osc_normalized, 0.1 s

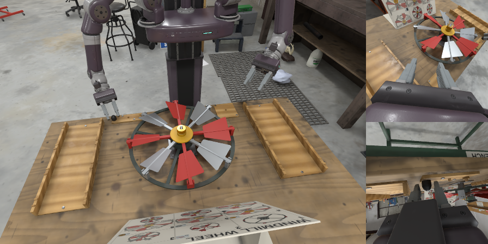R 370 -420 31, 74 27 -62, -34 94 0, 36. L 472 189 198, 50 -60 -62, -77 -64 0, 52. Base. Camera 1092 -181 672, -70 9 -71, 15 99 -2

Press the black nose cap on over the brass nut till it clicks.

[0.001, -0.001, -0.006, 0.000, 0.000, 0.000, 0.24, 0.000, 0.000, 0.000, 0.000, 0.000, 0.000, -0.10, 0.000, 0.000, 0.000]
